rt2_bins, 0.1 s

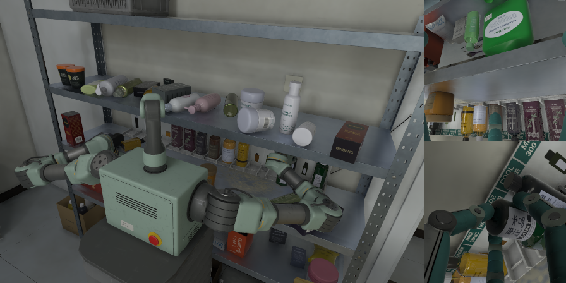R 692 -280 1182, 97 -3 -23, -22 1 -97, 31, tips 0 -10 146, 27 15 153, -26 15 152. L 326 394 1026, 46 -24 -85, 2 96 -27, 142, tips 0 82 147, 71 -41 147, -71 -41 147. Base. Camera -490 -422 1766, 81 38 -44, 45 -89 5

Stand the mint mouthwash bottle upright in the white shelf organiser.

0 132 121 131 128 128 125 226 128 128 128 128 128 128 128 128 128 128 128 128 128 128 128 0 128 128 128 128 128 128 128 128 128 128 128 128
